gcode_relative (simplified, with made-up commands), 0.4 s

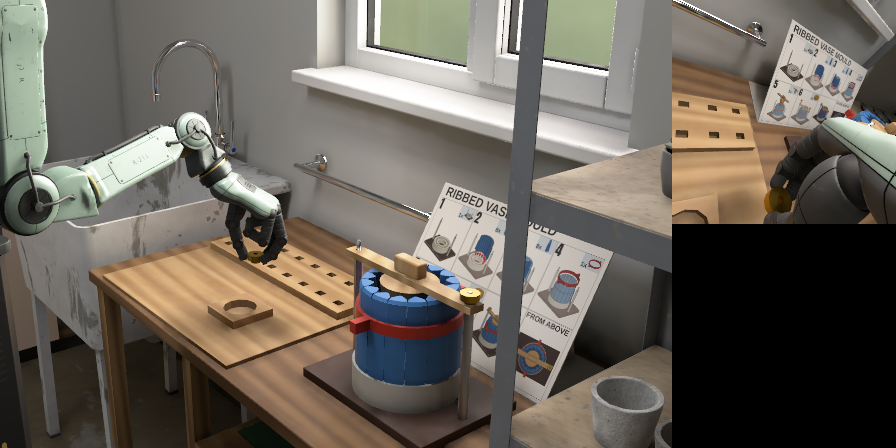R 455 -112 172, -3 1 -100, 54 -84 -2, 23, tips 20 33 148, 31 75 150, 8 75 150, -14 52 68. Camera -701 -1155 814, 75 56 -35, 59 -80 0

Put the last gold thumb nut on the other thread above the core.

G91 G1 X8.7 Y-70.9 Z39.3 A-0.1 B-0.2 C15.6 S8.3
